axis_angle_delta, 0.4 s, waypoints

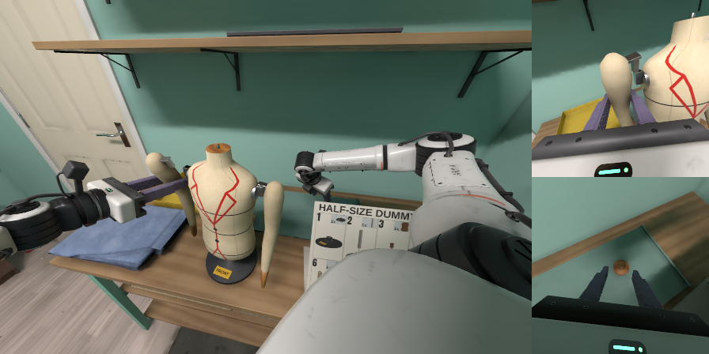R 355 -645 116, -5 -57 -82, -99 12 -2, 56. L 595 -194 312, 23 -94 -24, -97 -22 -4, 44. Base. Head -47 33. Camera 131 -65 592, 57 -61 -55, -73 -68 0

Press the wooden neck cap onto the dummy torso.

right position: -0.3 -1.7 -3.2; rotation: 0.13 0.13 -0.98 4.5
left position: -0.1 -1.7 0.2; rotation: -0.22 0.58 0.78 0.2; gripper: 3.5
base: 0.0 0.0 0.0
head: 0.5 0.1
